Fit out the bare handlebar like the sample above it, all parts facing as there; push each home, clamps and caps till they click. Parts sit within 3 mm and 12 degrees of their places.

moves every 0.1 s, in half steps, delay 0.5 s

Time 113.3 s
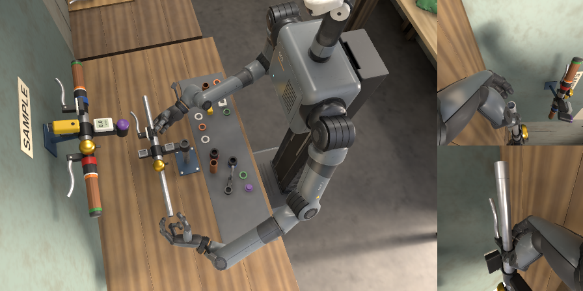C566 R445797399457472414438579505022t517529623i525567624m506568625r486542557e564783473 L466797310460453579591468527045t517484623i526423625m506423624r487460566e579775317

hold
hold
hold
R500500500500500500500
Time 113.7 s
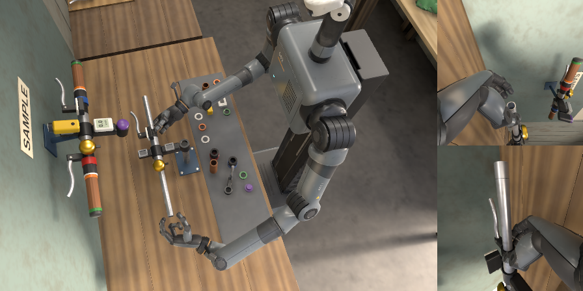C566 R445797399457472414439579505022t516529623i525567624m506568625r486542557e563783474 L466797310460453579591468527045t517484623i526423625m506423624r487460566e579775317

hold
hold
hold
Rt508548472i498475490
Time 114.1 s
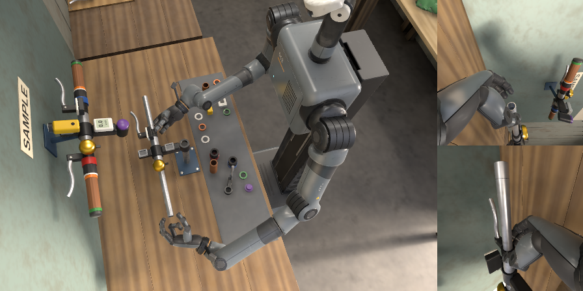C566 R445797399457472414438579505022t517529623i525567624m506568625r486542557e564783474 L466797310460453579591468527045t517484623i526423625m506423624r487460566e579775317

Rt503525491i499488497m500486495
Rt500499500i500501500m500499500
Rm500501500
Rt500499500i500502500m500502500
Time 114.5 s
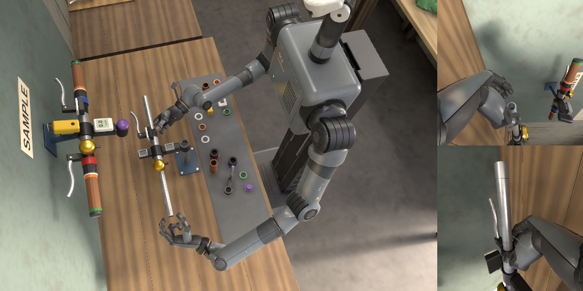C566 R445797399457472414439579505022t517529623i525567624m506568625r486542557e564783474 L466797310460453579591468527045t517484623i526423625m506423624r487460566e579775317

Rt500500499i500502500m500502500
Rt500498499i500503500m500503500
Rt500490500i501509500m500509499r500499504
Rt500488500i501509500r500498506
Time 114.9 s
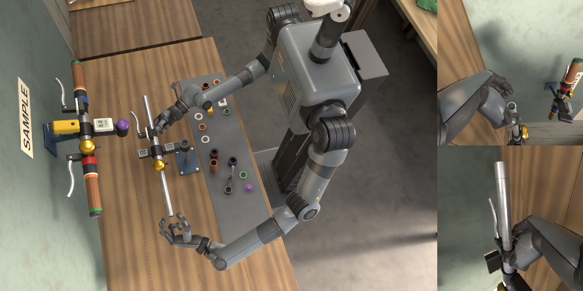C566 R445797399457472414439579505025t517527623i525568624m506569625r486542557e564783474 L466797310460453579591468527045t517484623i526423625m506423624r487460566e579775317

R498500499t500492501i501506500m500505500r500498507
Ri500501500m500500501r500499506
R502500501i500499500m500499500r500500504
R503502502498498499500r500500503
